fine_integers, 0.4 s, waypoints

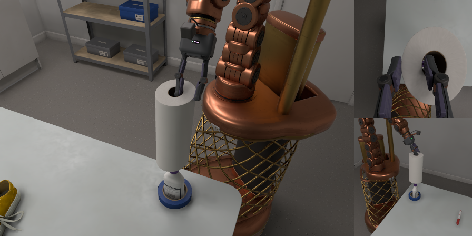R 396 299 1176, 36 42 -83, 76 -65 0, 33. Camera 613 760 1534, -29 -70 -65, -93 37 1
39626,29894,117619,-25444,-11656,-7715,3289

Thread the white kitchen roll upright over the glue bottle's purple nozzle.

39638,29936,116834,-25424,-11648,-7662,2511
